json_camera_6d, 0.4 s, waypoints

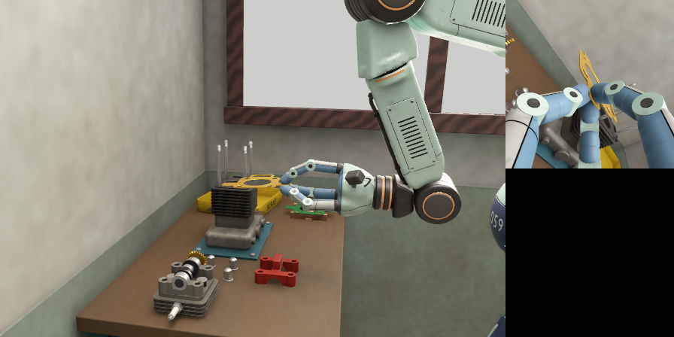R 64 32 830, -98 -6 19, 18 -69 70, 0, tips 0 -7 146, 8 5 146, -6 3 146. Base. Camera 411, 1 -97 -25
{"arm": {"position": [0.064, 0.032, 0.830], "rotation": [-0.087, -0.724, -0.684, 0.181, -0.687, 0.704], "gripper": 0.000, "thumb": [0.000, -0.007, 0.146], "index": [0.008, 0.005, 0.146], "middle": [-0.006, 0.003, 0.146]}, "base": [0.000, 0.000, 0.000]}

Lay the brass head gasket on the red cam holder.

{"arm": {"position": [0.096, 0.126, 0.827], "rotation": [-0.186, -0.723, -0.666, 0.114, -0.689, 0.716], "gripper": 0.000, "thumb": [0.000, 0.005, 0.140], "index": [-0.008, -0.005, 0.136], "middle": [0.009, -0.006, 0.135]}, "base": [0.000, 0.000, 0.000]}
